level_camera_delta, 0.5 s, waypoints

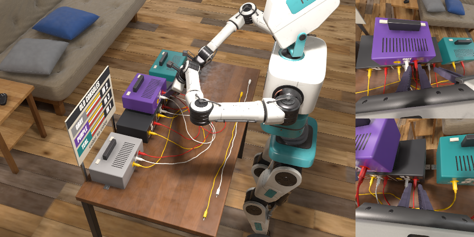R -10 1271 1532, -55 83 -5, 32 26 91, 22. L -54 1179 1394, -41 83 37, 29 -26 92, 22. Base. Camera 1343, 0 70 72, 100 1 0

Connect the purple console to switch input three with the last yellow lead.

R602472508503545492500 L545500325492455496500 B500500500
